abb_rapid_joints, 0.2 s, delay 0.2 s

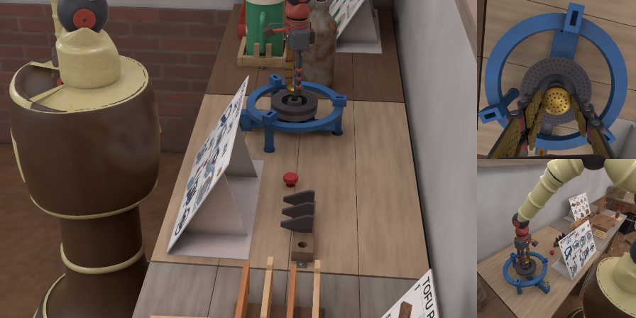R joints 0 21 33 89 0 37 5, 600 5 157, 0 0 -100, -8 -100 0, 44. Torso joints 266. Base. Camera 35 -1793 1130, 18 82 -55, 97 -22 -1
MoveAbsJ [-0.5,20.7,33.5,89.1,-0.1,36.7,5.1], vmax, fine, tool0;
g_MoveTo 43.9;
Set_torso [265.9];
Set_base [0.0,0.0,0.0];

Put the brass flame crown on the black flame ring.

MoveAbsJ [-0.4,21.4,33.8,88.9,-0.1,35.9,5.1], vmax, fine, tool0;
g_MoveTo 34.9;
